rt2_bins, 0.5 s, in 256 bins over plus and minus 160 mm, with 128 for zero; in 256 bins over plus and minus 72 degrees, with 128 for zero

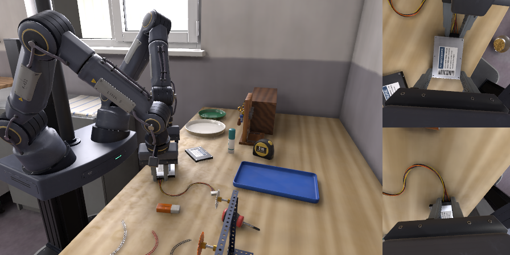R 448 -30 15, -14 22 -97, -83 -55 0, 23. L 399 63 16, 14 -21 -97, -83 -55 0, 69. Camera 877 -599 451, -45 82 -36, 87 49 0

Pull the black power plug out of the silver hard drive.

0 137 115 128 128 128 128 255 128 128 128 128 128 128 118
